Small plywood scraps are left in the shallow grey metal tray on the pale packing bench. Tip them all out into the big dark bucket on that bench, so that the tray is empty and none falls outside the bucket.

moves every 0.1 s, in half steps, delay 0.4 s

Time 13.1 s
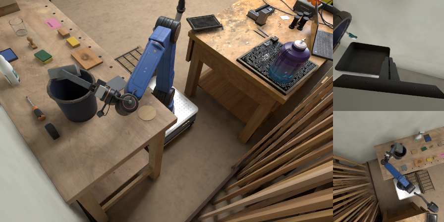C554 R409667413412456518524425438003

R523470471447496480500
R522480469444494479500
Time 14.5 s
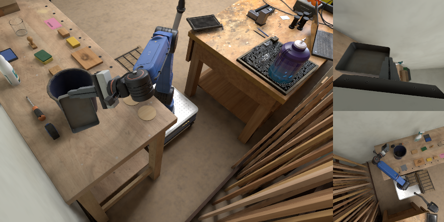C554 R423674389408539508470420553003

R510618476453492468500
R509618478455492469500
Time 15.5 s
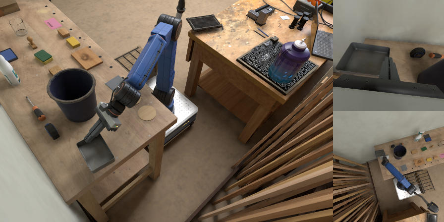C554 R428736374438565456441498581003

R501512503
hold
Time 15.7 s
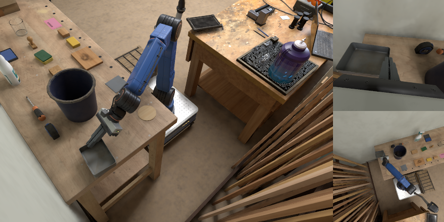C554 R429745373439565456441499580003

hold
hold
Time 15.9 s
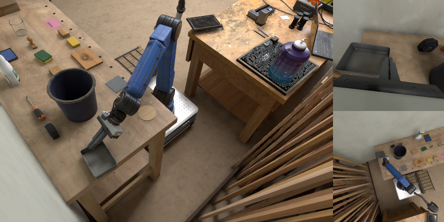C554 R429749373439566455440500580003

R499496502500500500523
hold
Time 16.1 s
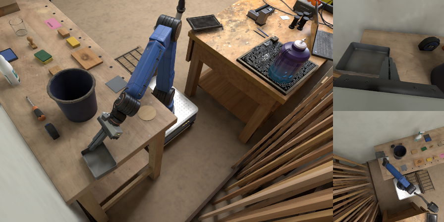C554 R429751373440566455440500580003

hold
hold
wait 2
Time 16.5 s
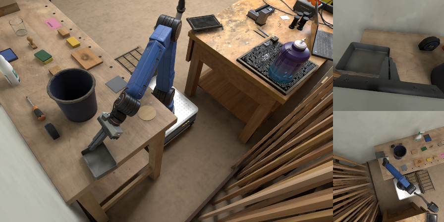C554 R429751373440566455440500580003

R502492505
R505484507
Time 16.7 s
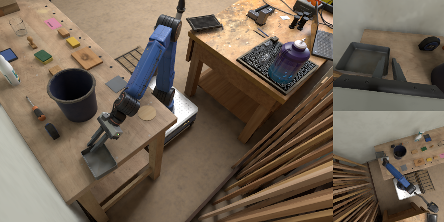C554 R429751373440566455440500580026

R512466512
R521448517
R532432525500500500540
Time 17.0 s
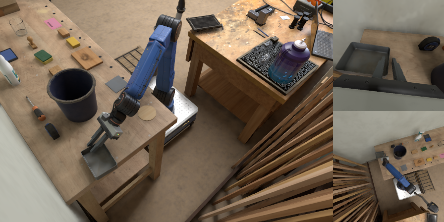C554 R429751373440566455440500580026

R540422531500500500540
R545418536500500500540
